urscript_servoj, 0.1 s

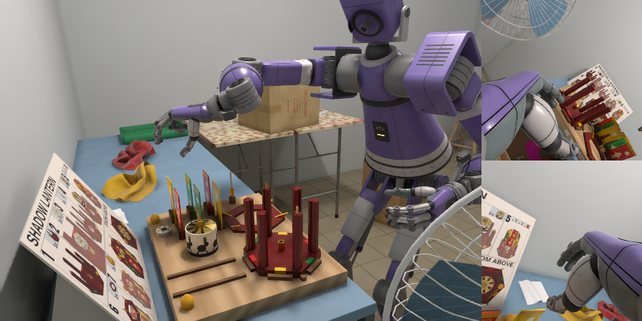R joints 121 20 -98 78 -150 99 -80, 692 -168 245, 36 -35 -87, 61 -61 50, 52, tips 15 13 124, 24 80 125, 6 80 125, -10 40 66. L joints -21 13 26 134 100 -28 18, 340 229 113, 57 -82 -7, -81 -57 11, 70, tips 15 -4 124, 21 -89 126, 4 -89 125, -12 -90 122. Torso joints 424. Base. Camera 1043 633 486, -54 -77 -32, -81 59 -5
servoj([2.1153, 0.3457, -1.7150, 1.3549, -2.6176, 1.7273, -1.3924]) # right
rq_move(116) # right
set_thumb([0.015, 0.013, 0.124]) # right
set_index([0.024, 0.080, 0.125]) # right
set_middle([0.006, 0.080, 0.125]) # right
set_ring([-0.010, 0.040, 0.066]) # right
servoj([-0.3737, 0.2229, 0.4460, 2.3402, 1.7415, -0.4896, 0.3173]) # left
rq_move(69) # left
set_thumb([0.015, -0.004, 0.124]) # left
set_index([0.021, -0.089, 0.126]) # left
set_middle([0.004, -0.089, 0.125]) # left
set_ring([-0.012, -0.090, 0.122]) # left
set_torso([0.424])
set_base([0.000, 0.000, 0.0000])

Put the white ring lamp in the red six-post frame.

servoj([2.1152, 0.3404, -1.7154, 1.3492, -2.6174, 1.7277, -1.3937]) # right
rq_move(117) # right
set_thumb([0.015, 0.014, 0.124]) # right
set_middle([0.006, 0.081, 0.125]) # right
servoj([-0.3715, 0.2241, 0.4487, 2.3361, 1.7469, -0.4928, 0.3152]) # left
rq_move(70) # left
set_thumb([0.015, -0.005, 0.124]) # left
set_base([0.012, 0.026, -0.0312])
